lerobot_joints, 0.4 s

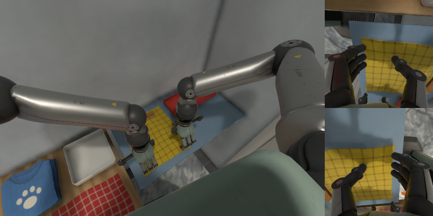R joints 85 51 -111 123 -71 -16 -28, 382 -238 56, -2 -1 -100, -99 -14 2, 55, tips 0 -37 145, 23 36 146, 0 36 146, -23 36 146. L joints 91 -1 -117 108 -64 -6 26, 352 -44 56, -1 -1 -100, 99 16 -1, 56, tips 0 38 145, 23 -36 147, 0 -36 147, -23 -36 147. Torso joints 786. Base. Head -23 52. Camera 124 -31 705, 56 -24 -79, -39 -92 0
{"right_j1.pos": 84.6, "right_j2.pos": 51.0, "right_j3.pos": -111.5, "right_j4.pos": 122.9, "right_j5.pos": -70.7, "right_j6.pos": -15.9, "right_j7.pos": -28.3, "right_grip.pos": 44, "right_thumb_x.pos": 0.0, "right_thumb_y.pos": -37.2, "right_thumb_z.pos": 144.8, "right_index_x.pos": 23.0, "right_index_y.pos": 35.6, "right_index_z.pos": 146.2, "right_middle_x.pos": 0.0, "right_middle_y.pos": 35.7, "right_middle_z.pos": 146.2, "right_ring_x.pos": -23.0, "right_ring_y.pos": 35.5, "right_ring_z.pos": 146.4, "left_j1.pos": 91.0, "left_j2.pos": -0.8, "left_j3.pos": -116.6, "left_j4.pos": 107.7, "left_j5.pos": -63.7, "left_j6.pos": -6.5, "left_j7.pos": 25.9, "left_grip.pos": 45, "left_thumb_x.pos": 0.0, "left_thumb_y.pos": 38.0, "left_thumb_z.pos": 144.7, "left_index_x.pos": 23.0, "left_index_y.pos": -35.9, "left_index_z.pos": 146.9, "left_middle_x.pos": 0.0, "left_middle_y.pos": -35.9, "left_middle_z.pos": 146.9, "left_ring_x.pos": -23.0, "left_ring_y.pos": -35.9, "left_ring_z.pos": 146.9, "t1.pos": 786.0, "forward.pos": 0.0, "left.pos": 0.0, "turn_left.pos": 0.0, "pan.pos": -22.9, "tilt.pos": 52.2}

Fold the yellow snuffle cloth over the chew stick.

{"right_j1.pos": 83.2, "right_j2.pos": 50.7, "right_j3.pos": -111.7, "right_j4.pos": 121.4, "right_j5.pos": -69.5, "right_j6.pos": -16.3, "right_j7.pos": -29.6, "right_grip.pos": 44, "right_thumb_x.pos": 0.0, "right_thumb_y.pos": -37.6, "right_thumb_z.pos": 144.8, "right_index_x.pos": 23.0, "right_index_y.pos": 35.9, "right_index_z.pos": 146.3, "right_middle_x.pos": 0.0, "right_middle_y.pos": 36.0, "right_middle_z.pos": 146.2, "right_ring_x.pos": -23.0, "right_ring_y.pos": 35.9, "right_ring_z.pos": 146.4, "left_j1.pos": 89.6, "left_j2.pos": -1.4, "left_j3.pos": -117.6, "left_j4.pos": 106.5, "left_j5.pos": -63.0, "left_j6.pos": -7.6, "left_j7.pos": 25.3, "left_grip.pos": 45, "left_thumb_x.pos": 0.0, "left_thumb_y.pos": 38.4, "left_thumb_z.pos": 144.9, "left_index_x.pos": 23.0, "left_index_y.pos": -36.2, "left_index_z.pos": 146.9, "left_middle_x.pos": 0.0, "left_middle_y.pos": -36.2, "left_middle_z.pos": 146.9, "left_ring_x.pos": -23.0, "left_ring_y.pos": -36.2, "left_ring_z.pos": 146.9, "t1.pos": 785.9, "forward.pos": -0.2, "left.pos": -0.2, "turn_left.pos": 0.0, "pan.pos": -22.9, "tilt.pos": 52.2}
